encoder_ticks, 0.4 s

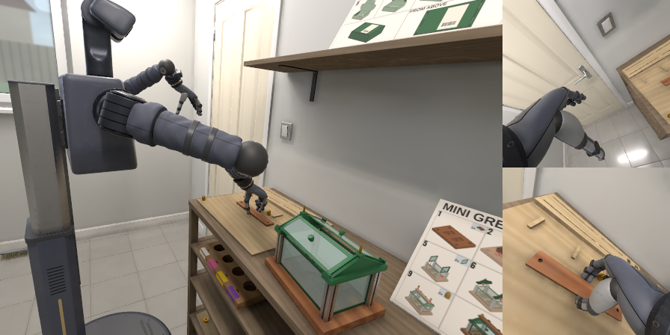R joints 72 40 -102 100 31 -62 87, 567 -165 24, 1 0 -100, 100 -9 1, 35, tips 15 21 124, 24 71 125, 7 70 125, -10 40 66, -22 40 59. L joints 103 67 -69 125 81 -94 56, 456 259 388, 0 0 -100, -100 0 0, 96, tips 15 12 123, 21 -106 124, 4 -106 125, -13 -107 122, -28 -104 102. Torso joints 776. Base. Camera -79 -930 484, 60 75 -26, 79 -61 8
2868,2508,889,3189,2402,1343,3036,35,15,21,124,24,71,125,7,70,125,-10,40,66,-22,40,59,3217,2807,1260,3471,2974,979,2689,96,15,12,123,21,-106,124,4,-106,125,-13,-107,122,-28,-104,102,776,0,0,2048

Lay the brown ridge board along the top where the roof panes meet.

2867,2508,888,3189,2401,1343,3036,19,15,29,124,23,67,125,7,66,125,-10,40,65,-22,40,58,3217,2807,1260,3470,2974,979,2689,96,15,12,123,21,-106,124,4,-106,125,-13,-107,122,-28,-104,102,776,0,0,2048
